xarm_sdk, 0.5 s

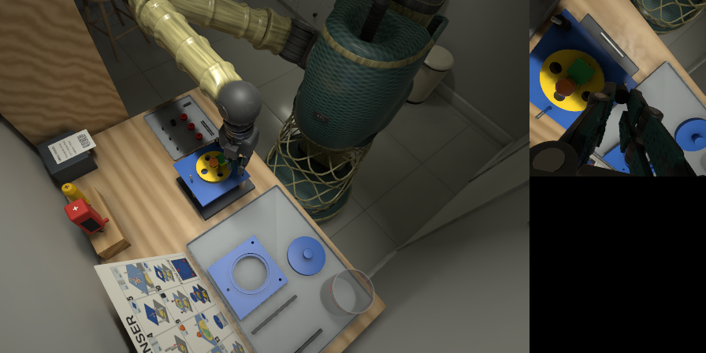R 596 -57 189, -1 0 -100, -24 97 0, 17. Camera 916 192 879, -42 -22 -88, -60 80 9
arm.set_servo_cartesian([595.9, -57.1, 189.4, -180.0, -0.3, -166.3])
arm.set_gripper_position(126)

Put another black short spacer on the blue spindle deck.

arm.set_servo_cartesian([597.4, -47.9, 177.3, -180.0, 0.1, -165.4])
arm.set_gripper_position(0)
